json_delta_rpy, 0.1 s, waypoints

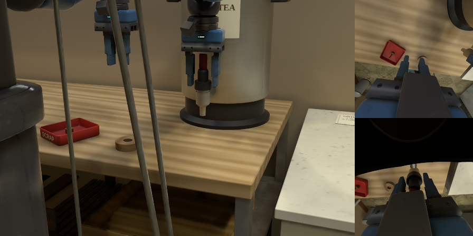R 592 -5 146, 0 0 -100, 10 -99 0, 49. L 568 211 189, 0 0 -100, -1 -100 0, 28. Base. Camera -345 -303 357, 89 35 -30, 36 -93 -1

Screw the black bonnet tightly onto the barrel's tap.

{"right": {"position": {"x": -0.1, "y": 0.4, "z": 0.4}, "rotation": {"roll": -0.2, "pitch": -0.1, "yaw": 37.9}}, "left": {"position": {"x": -0.3, "y": 0.2, "z": 0.3}, "rotation": {"roll": 0.1, "pitch": -0.1, "yaw": 0.5}}, "base": {"forward": 0.4, "left": 0.6, "turn_left": 0.0}}
